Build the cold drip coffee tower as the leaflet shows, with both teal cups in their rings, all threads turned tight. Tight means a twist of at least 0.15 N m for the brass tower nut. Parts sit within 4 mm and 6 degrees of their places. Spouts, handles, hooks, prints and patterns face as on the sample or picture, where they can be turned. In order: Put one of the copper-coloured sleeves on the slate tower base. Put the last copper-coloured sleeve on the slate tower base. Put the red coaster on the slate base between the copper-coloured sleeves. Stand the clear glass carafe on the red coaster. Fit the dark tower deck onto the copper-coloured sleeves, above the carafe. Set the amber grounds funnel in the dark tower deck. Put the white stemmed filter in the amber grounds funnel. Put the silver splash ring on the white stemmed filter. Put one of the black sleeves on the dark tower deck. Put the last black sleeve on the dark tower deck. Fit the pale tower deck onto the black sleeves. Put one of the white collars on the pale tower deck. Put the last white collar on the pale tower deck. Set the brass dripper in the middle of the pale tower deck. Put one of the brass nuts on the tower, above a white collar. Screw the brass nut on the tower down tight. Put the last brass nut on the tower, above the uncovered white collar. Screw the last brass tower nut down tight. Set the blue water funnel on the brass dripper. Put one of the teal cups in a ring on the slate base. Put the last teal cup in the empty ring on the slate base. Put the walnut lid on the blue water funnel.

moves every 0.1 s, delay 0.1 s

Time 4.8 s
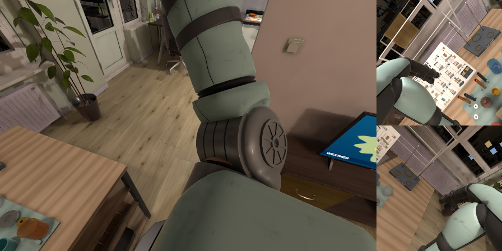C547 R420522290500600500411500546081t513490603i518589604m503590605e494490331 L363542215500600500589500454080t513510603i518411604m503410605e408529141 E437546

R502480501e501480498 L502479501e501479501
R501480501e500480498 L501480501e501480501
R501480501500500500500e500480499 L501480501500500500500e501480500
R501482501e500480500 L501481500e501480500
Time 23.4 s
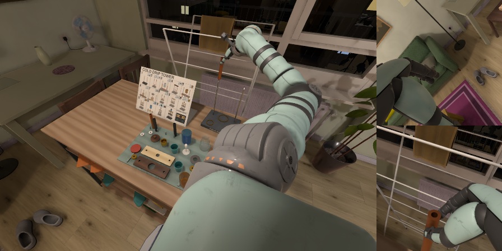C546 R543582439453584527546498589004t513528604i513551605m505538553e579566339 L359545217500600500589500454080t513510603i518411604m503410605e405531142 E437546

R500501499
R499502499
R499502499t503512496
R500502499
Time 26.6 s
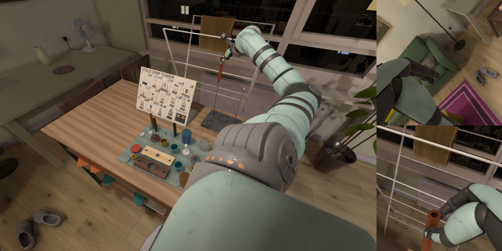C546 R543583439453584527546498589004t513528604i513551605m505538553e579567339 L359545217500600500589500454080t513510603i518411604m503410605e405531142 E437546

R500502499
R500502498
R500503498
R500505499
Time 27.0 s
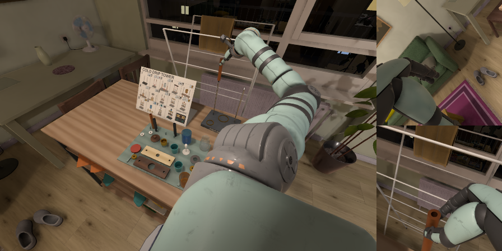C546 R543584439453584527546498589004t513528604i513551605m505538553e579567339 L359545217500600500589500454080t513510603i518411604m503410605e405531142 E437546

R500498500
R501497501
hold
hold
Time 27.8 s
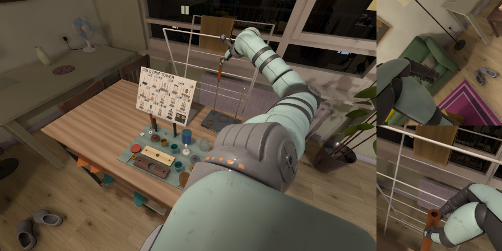C546 R543584439453584527546498589004t513528604i513551605m505538553e579567339 L359545217500600500589500454080t513510603i518411604m503410605e405531142 E437546

R500496499
R500496499
R500496499
hold
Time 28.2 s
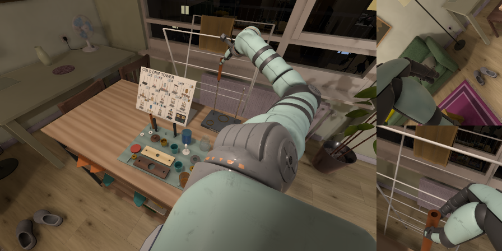C546 R543583439453584527546498589004t513528604i513551605m505538553e579567339 L359545217500600500589500454080t513510603i518411604m503410605e405531142 E437546

hold
hold
hold
R501499500
R502500501
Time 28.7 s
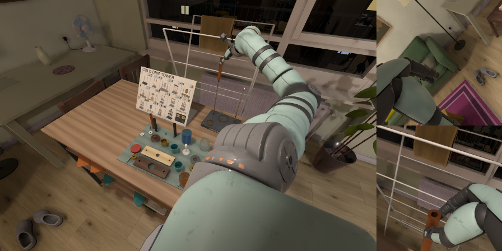C546 R543583439453584527546498589004t513528604i513551605m505538553e578567339 L359545217500600500589500454080t513510603i518411604m503410605e405531142 E437546

R501501500
R500502499
R500502498
R500502498
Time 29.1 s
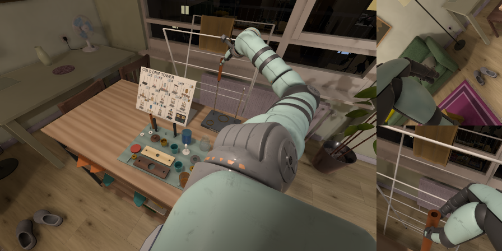C546 R543584440453584527546498589004t513528604i513551605m505538553e578567340 L359545217500600500589500454080t513510603i518411604m503410605e405531142 E437546

R500502498
R500502499
hold
hold
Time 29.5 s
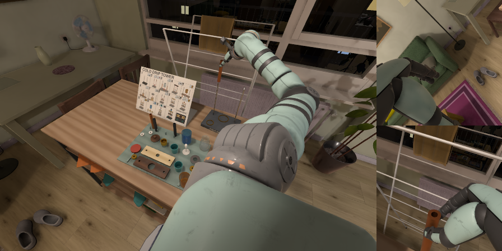C546 R543586440453584527546498589004t513528604i513551605m505538553e578568339 L359545217500600500589500454080t513510603i518411604m503410605e405531142 E437546

hold
R500506498
R500515497501500501500
R500522498
R500528498
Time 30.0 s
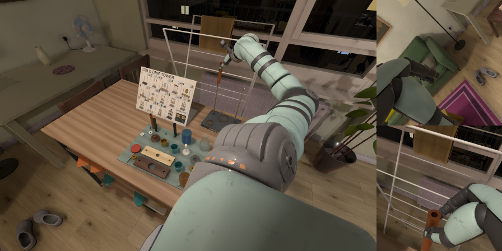C546 R543590440452584527546498589004t513528604i513551605m505538553e579570339 L359545217500600500589500454080t513510603i518411604m503410605e405531142 E437546

R500536498
R500544499
R500547499
R500547498
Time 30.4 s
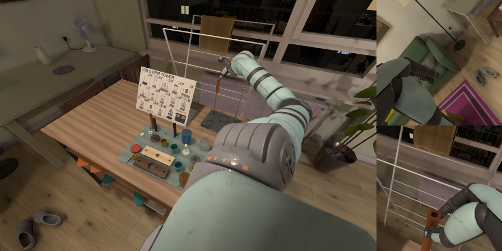C546 R543606440452584527546498589004t513528604i513551605m505538553e577579336 L359545217500600500589500454080t513510603i518411604m503410605e405531142 E437546

R500547498
R500547498
R500547498
R500544498
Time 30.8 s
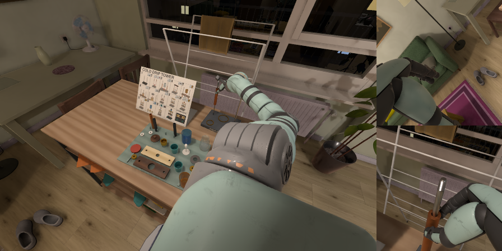C546 R543628439452583527546498589004t513528604i513551606m505538553e572589335 L359545217500600500589500454080t513510603i518411604m503410605e405531142 E437546

R500534498
R500523498
R500513498
R500506498
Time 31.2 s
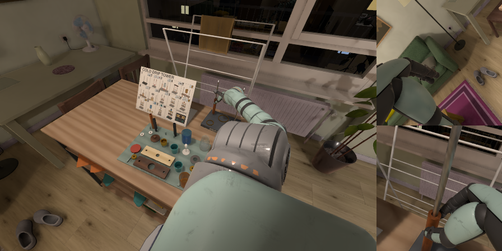C546 R543644439452583527546498589004t513528604i513551606m505538553e567596335 L359545217500600500589500454080t513510603i518411604m503410605e405531142 E437546

R500502499
hold
R501497498
hold
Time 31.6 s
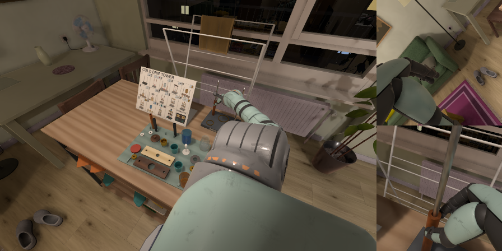C546 R543647439452583527546498589004t513528604i513551606m505538553e566597335 L359545217500600500589500454080t513510603i518411604m503410605e405531142 E437546

Rt501508498i501490497
R500497499t500503499i500497499
R500496499t500499500i500501500
Rt500499500i500501500
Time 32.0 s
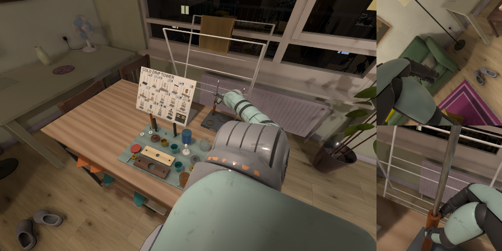C546 R543647439452584527546498589005t513527604i513552606m505538553e566597335 L359545217500600500589500454080t513510603i518411604m503410605e405531142 E437546

R500496498t500498500i500502500
R500496499t500498500i500502500
R500495499t500495500i500506500m500500501
R500488499t500494500i500507499m500501503
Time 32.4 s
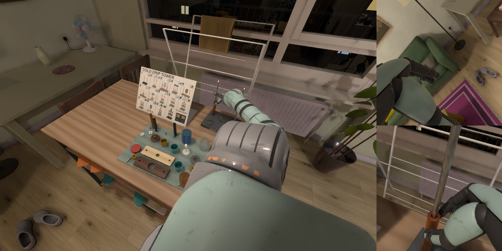C546 R543646439452584527546498589009t513525604i513555606m505538553e566596335 L359545217500600500589500454080t513510603i518411604m503410605e405531142 E437546

R500479499t500495500i500505499m500500504
R500465499i500502500m500500505
R501452499t500498500m500500504
R500446499m500499503
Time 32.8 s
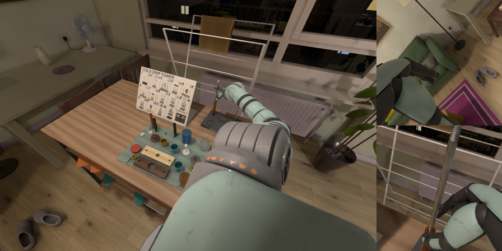C546 R543637439452584527546497589017t513520604i513560605m505538557e570593334 L359545217500600500589500454080t513510603i518411604m503410605e405531142 E437546

R500445499m500500502
R500446499
R498449498m500500502
R489458496500501500500e507478504
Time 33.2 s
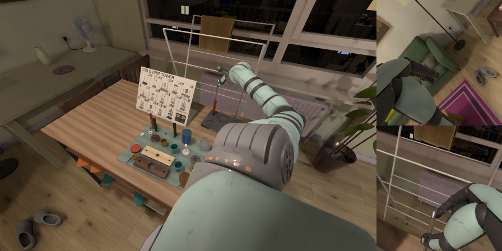C546 R543611439452584527546498589018t512519604i513561606m505538560e576583336 L359545217500600500589500454080t513510603i518411604m503410605e405531142 E437546

R477469493500502500500
R463483489500503500500m500499501
R453495486500503500500
R450504486500504500500
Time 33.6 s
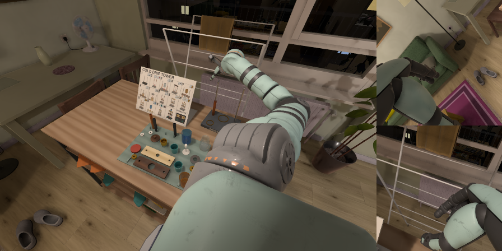C546 R531601436454584529550497587018t512519604i513561606m505537562e576577338 L359545217500600500589500454080t513510603i518411604m503410605e405531142 E437546

R450508486500504501500
R450511485499503501500
R451513485499503501500
R452514486500504501500
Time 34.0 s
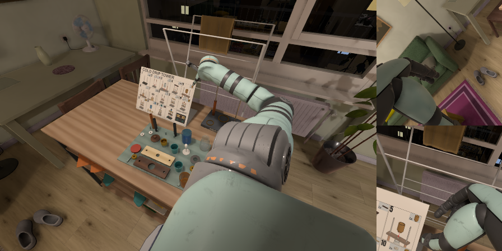C546 R509606430455584531555498584018t512519604i513561606m505536562e569580343 L359545217500600500589500454080t513510603i518411604m503410605e405531142 E437546

R452516486499504501500
R452517485499503500500
R453518485499503500500
R454519486500504501500
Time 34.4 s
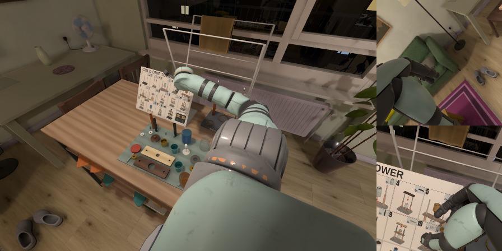C546 R488614425457584534560498580018t512519604i513561606m505536562e556587349 L359545217500600500589500454080t513510603i518411604m503410605e405531142 E437546

R455521486500504501500e460520503
R455521486499503501500e459518501
R456522486499503501500e457518498
R457524487500503500500e457517495
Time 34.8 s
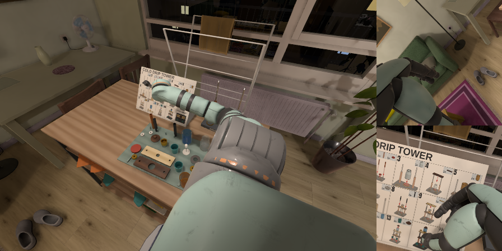C546 R467624419458584535564500577018t512519604i513561606m505536562e538596350 L359545217500600500589500454080t513510603i518411604m503410605e405531142 E437546

R460525488500503500500e460513494
R469523490
R480519492500502501500
R490513495
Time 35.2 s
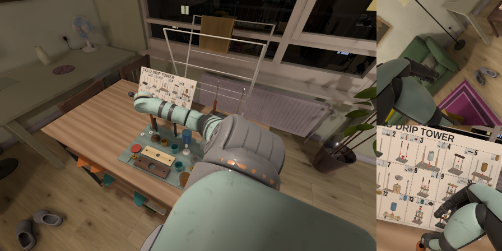C546 R452635415460584537567499574018t512519604i513561606m505536562e522602348 L359545216500600500589500454080t513510603i518411604m503410605e406531142 E437546

R497507498
hold
R501499500
hold
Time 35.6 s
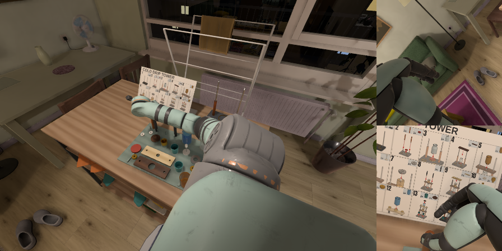C546 R449638414460584538568500573018t512519604i513561606m505536562e518603347 L360545216500600500589500454080t513510603i518411604m503410605e406531142 E437546

hold
hold
hold
R502498499
hold
